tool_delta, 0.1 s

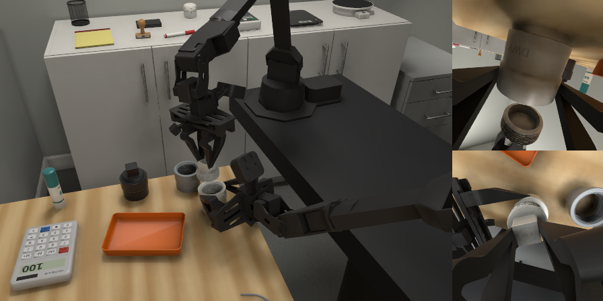R -41 451 618, 11 99 -13, -70 16 69, 24. L -28 525 610, -66 25 71, -73 0 -68, 58. Camera 573, 0 57 82, 100 0 0

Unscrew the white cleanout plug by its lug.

R527501499497501503496 L505501498500501500508
